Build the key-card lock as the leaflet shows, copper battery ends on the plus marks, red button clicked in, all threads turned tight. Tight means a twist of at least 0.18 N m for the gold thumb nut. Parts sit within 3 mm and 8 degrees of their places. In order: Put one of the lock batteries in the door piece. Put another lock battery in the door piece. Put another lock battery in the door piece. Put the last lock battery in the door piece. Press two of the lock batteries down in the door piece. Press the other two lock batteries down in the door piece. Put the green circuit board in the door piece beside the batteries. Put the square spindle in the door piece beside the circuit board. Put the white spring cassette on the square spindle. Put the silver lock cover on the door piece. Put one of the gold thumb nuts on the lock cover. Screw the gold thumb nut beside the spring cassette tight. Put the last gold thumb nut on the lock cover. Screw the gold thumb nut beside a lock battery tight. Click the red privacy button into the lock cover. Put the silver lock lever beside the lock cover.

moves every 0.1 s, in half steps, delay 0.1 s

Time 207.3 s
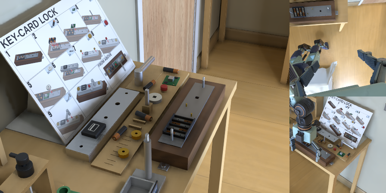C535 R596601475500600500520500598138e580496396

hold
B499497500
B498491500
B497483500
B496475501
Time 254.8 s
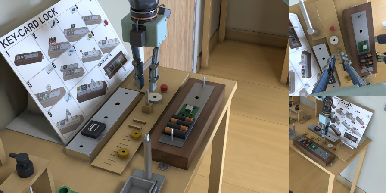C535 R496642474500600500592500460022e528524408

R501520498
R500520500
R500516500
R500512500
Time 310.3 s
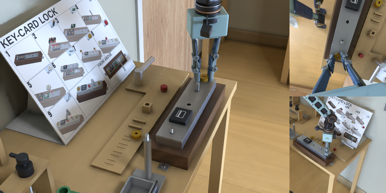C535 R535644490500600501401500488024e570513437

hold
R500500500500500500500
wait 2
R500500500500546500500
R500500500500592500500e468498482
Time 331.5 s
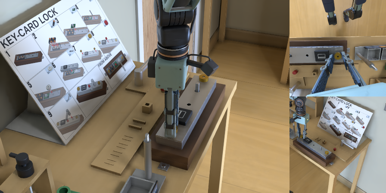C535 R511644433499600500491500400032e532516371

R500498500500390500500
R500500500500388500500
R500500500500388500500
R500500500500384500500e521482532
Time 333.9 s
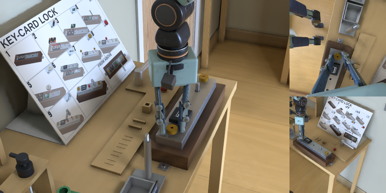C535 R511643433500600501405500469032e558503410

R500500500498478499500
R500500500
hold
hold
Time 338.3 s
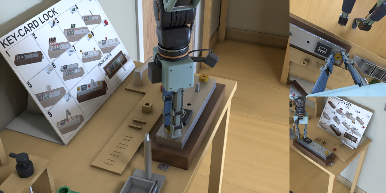C535 R511644433500600500549500413032e536512376

R500500500500384500500
R499500502498384499500
R500498500498388499500
R500500500500390500500
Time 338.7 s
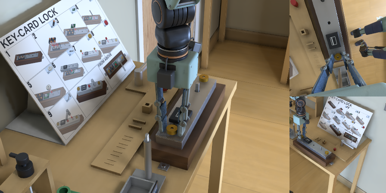C535 R511644433501600500598499482032e541507385

R503500500500384500500
R501500498498388499500e517490526
R500500500498386499500
R500500500499388502500
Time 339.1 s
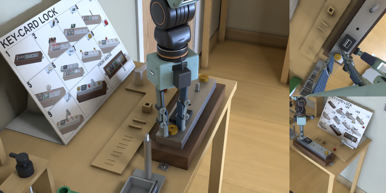C535 R511644433501600500578499563032e545505391

R500500500499386502500
R500500500500388500500
R500500500498386499500
R500500500498386499500
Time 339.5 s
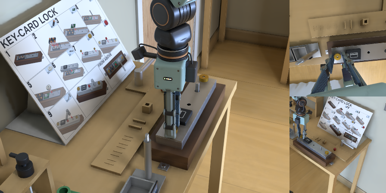C535 R511644433500600501502499600032e550503398

R499498502500386500500e514496521
R500498500500384500500
R500500500500386500500
R500502500500386500500
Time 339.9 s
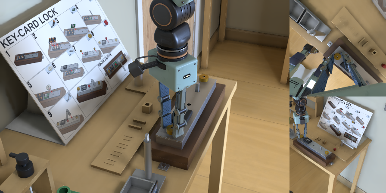C535 R511644433500600501425500566032e553503403

R500500500498388499500
R500500500498386499500
R500500500497394500500
R500500500499420502500
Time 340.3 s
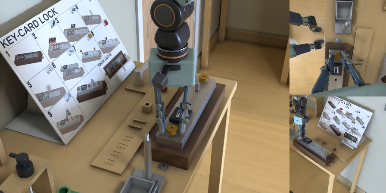C535 R511644433500600501401500487032e557503409

R500500500500452500485
R500500500500480500500
R500500500500494500500
hold
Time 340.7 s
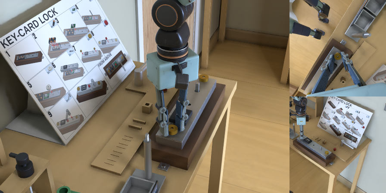C535 R510644433500600500410500456026e558503411

hold
hold
R500500500500508500500
R500500500500550500500
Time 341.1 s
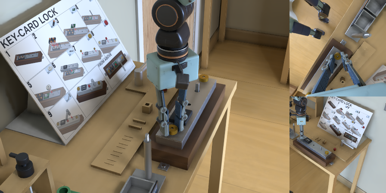C535 R510644433500600500410500457025e558503411

R500500500500594500500e484500472
R500500500500614500500
R500500500503614500500
R500500500503616500500
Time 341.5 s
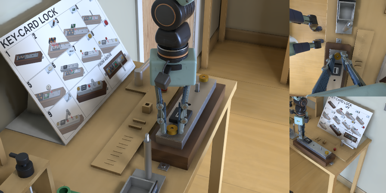C535 R511644433500600500403500524025e554503405

R500500500500616500500
R499500502500616500500
R499500502502616501500
R499500502502616501500
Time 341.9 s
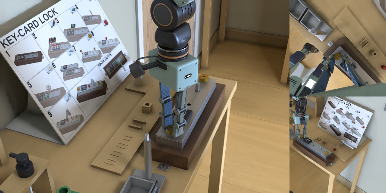C535 R511644433501600500457500590025e551503400

R499500502503618500500e476506466
R499500502501618498500
R498500503501618498500
R498500503502616501500
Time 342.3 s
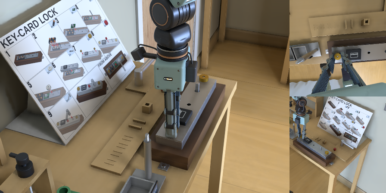C535 R511644433501600500543500590025e546504393

R498500503503618500490
R502500501503618500500e476512463
R502500501503616500500
R502500501501618498500
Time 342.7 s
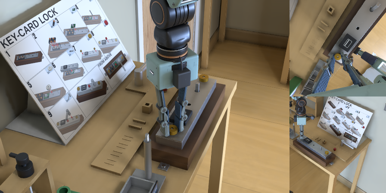C535 R511644433500600499597500523024e542507386

R500500503500616500500
R499500502501616498500
R499500502501618498500e472524455
R499500502501614498500
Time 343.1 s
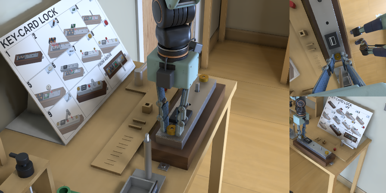C535 R511644433500600499579499439024e536511378

R499500502503616500500
R499502502503616500500
R499500502500608500500
R499500502500566500500
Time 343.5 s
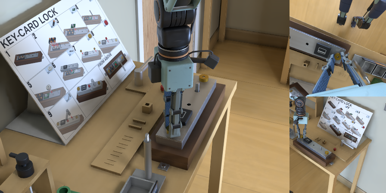C535 R511644433500600499503499400024e531516370

hold
hold
hold
R499500502501500498510
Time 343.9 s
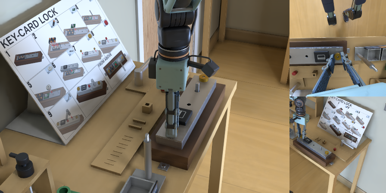C535 R511644433499600499484499401024e531517369

R499500502501500498508
R499500502502498501500
hold
R503502500500474500500
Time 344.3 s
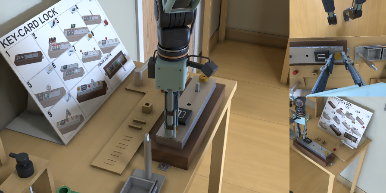C535 R511644433499600500484500401032e531517369

R500502500498430499500e509486520
R500500500498400499500
R500500500500390500500
R500500500500390500500
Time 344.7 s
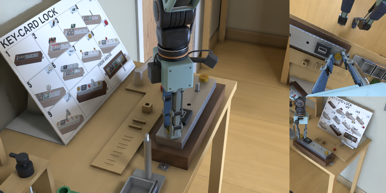C535 R511644433500600500548500412032e534513375

R500500500500392500500
R500500500500390500500
R503498500500392500500
R500498500500390500500
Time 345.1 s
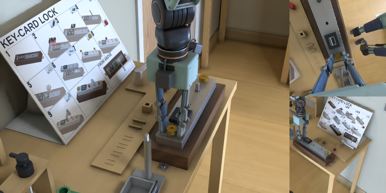C535 R511644433500600500597500476032e540508383

R500500500498390499500e518490529
R500500500498390499500
R500500500500392500500
R502500501500392500500
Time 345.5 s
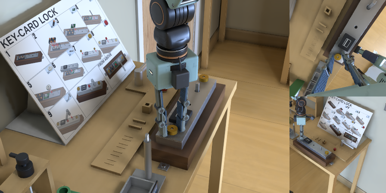C535 R511644433500600500582499557032e544505390

R500500500498392499500
R500500500498390499500
R500500500499390502500
R500500500499392502500
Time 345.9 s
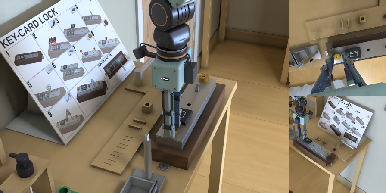C535 R511644433500600500513500599032e549504396

R500500500500390500500e512496520
R500500500500392500500
R498500499498392499500
R500500500498390499500
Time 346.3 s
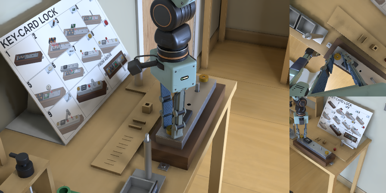C535 R511644433500600500435500576032e552503402

R500500500500390500500
R500500500500406500500
R500500500500440500500
R500500500500468500485
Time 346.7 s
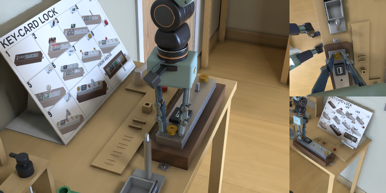C535 R510644433500600501402500519032e555503406

R500500500500488500500
hold
R500500500
hold
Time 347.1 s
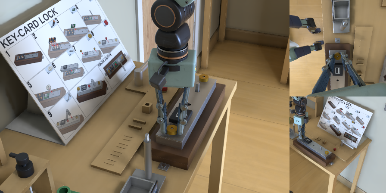C535 R511644433500600501401500514024e555503407

hold
R500500500499500502490
hold
hold
hold
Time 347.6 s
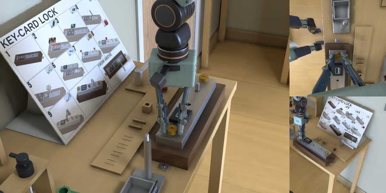C535 R511644433500600501401500514024e555503407

hold
R500500500500548500500
R500500500500596500500
R500500500500612500500
R500500500500610500500
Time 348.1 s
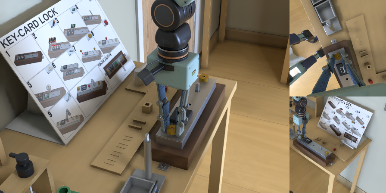C535 R511644433500600500424500565024e553503403

R497500500501610498500e479504465
R497500500501610498500
R497500500503612500500
R499500502502610501500
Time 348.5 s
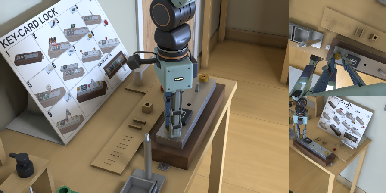C535 R511644433501600500497500600024e549504397

R498500503502612501500
R498500503503610500500
R498500503503612500500
R498500503503610500500e476510466
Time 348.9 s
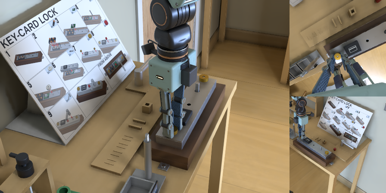C535 R511644432501600499573500568024e545505391

R499500504503612500500
R499500504503612500500
R499500504503612500500
R499500504501606498500
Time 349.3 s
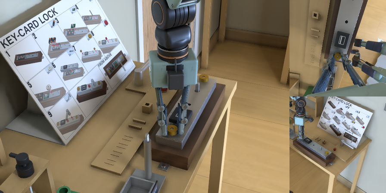C535 R511644432500600499599500490024e541507385

R501500506501590498500e476518466
R502500504501570498500
R502500504501562498500
R502500504501562498500
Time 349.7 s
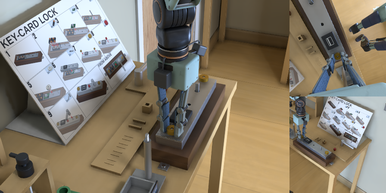C535 R511644432499600499577500436024e537510379

R502500504501560498500
R502500504501564498500
R500500503501564498500
R500500503501562498500
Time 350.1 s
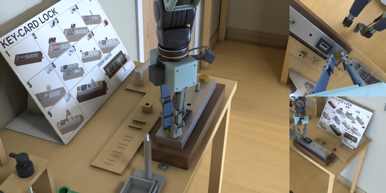C535 R511644433500600499542499409025e534513375

R500500503503564500490
R500502503502560501490
R502502501500540500500
hold
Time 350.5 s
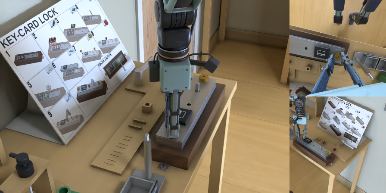C535 R511644433499600500504500400026e532516371

hold
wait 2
R500500503500500500510
R500500503500500500507
hold
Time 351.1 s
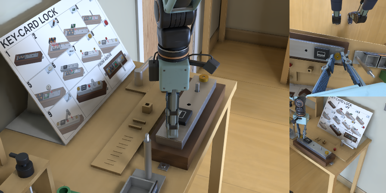C535 R511644433499600500503500400028e532516371

hold
R501492498
R500476500
R500466513
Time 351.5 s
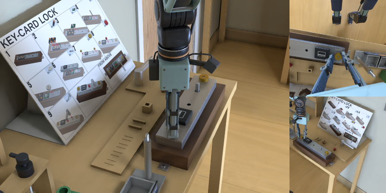C535 R511643433499600500503500400033e533515371

R498470532500500500503
R498486554500498500500e482512526
R496500576
R495510593501496498500
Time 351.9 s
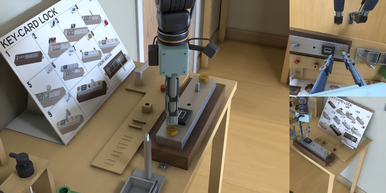C535 R511638442499600500504500400036e530516376

R496514609501494498500
R496516614500494500500
R496514614
R495514616502496501500
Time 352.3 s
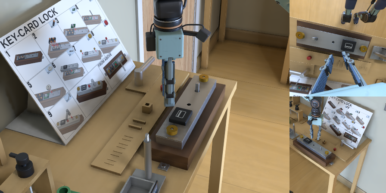C535 R509641466501600499508499400036e523526396

R493514612502494501500
R495512606502494501500e491552579
R496512592
R495516567
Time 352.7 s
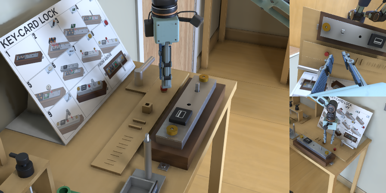C535 R508644490501600499511499401036e521537414

R497526546
R499532524502498501500
R498526509
R499514502
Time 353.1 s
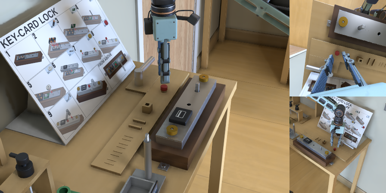C535 R508650498500600499512499401036e520543420

hold
hold
hold
R500512500
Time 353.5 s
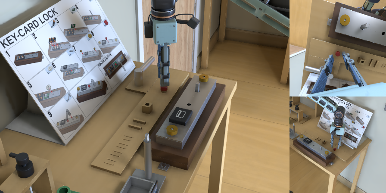C535 R508651498500600500512500401036e520543420

R502524501
R502526501502500501500
R500520500
R500514500
